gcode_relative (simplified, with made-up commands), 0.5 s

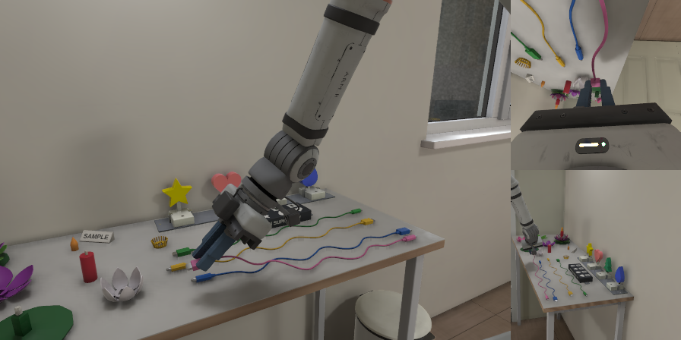R 433 383 71, 7 68 -73, -97 -12 -20, 16. Camera -40 432 339, 93 -28 -25, -29 -96 -2

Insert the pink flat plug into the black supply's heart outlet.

G91 G1 X66.8 Y-64.7 Z46.3 A-20.4 B-23.3 C-0.6 S0.0
